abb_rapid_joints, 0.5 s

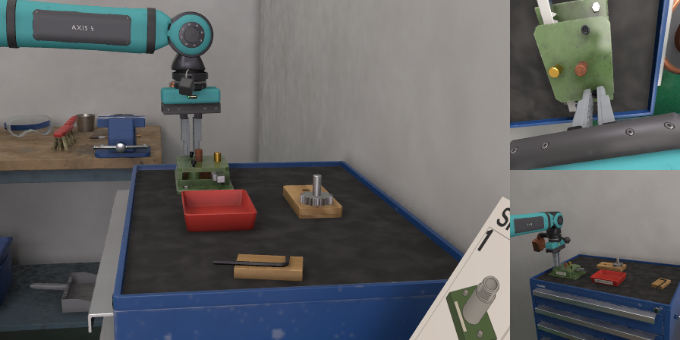R joints 3 4 89 0 86 -93, 699 -39 1020, 1 0 -100, -100 1 -1, 9. Camera 494 -1310 1277, 25 94 -23, 97 -25 1
MoveAbsJ [3.5,3.8,89.2,-0.2,86.4,-92.8], vmax, fine, tool0;
g_MoveTo 8.7;

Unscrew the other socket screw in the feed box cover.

MoveAbsJ [3.5,3.9,88.9,0.1,86.8,-162.0], vmax, fine, tool0;
g_MoveTo 0.0;
